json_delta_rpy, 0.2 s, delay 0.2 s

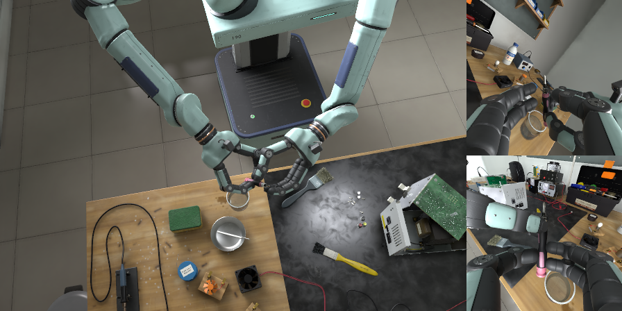R 733 -263 135, 69 48 -53, 57 -82 0, 10, tips 0 -20 158, 15 12 160, -15 13 160. L 748 -228 173, 47 -87 -13, -63 -44 64, 27, tips 0 25 177, 15 -24 178, -15 -24 178. Camera 1094 -330 1180, -40 3 -91, 24 97 -7

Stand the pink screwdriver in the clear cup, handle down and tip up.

{"right": {"grip": 0.00}, "left": {"position": {"x": -0.2, "y": -0.5, "z": -0.4}, "grip": 0.17}}
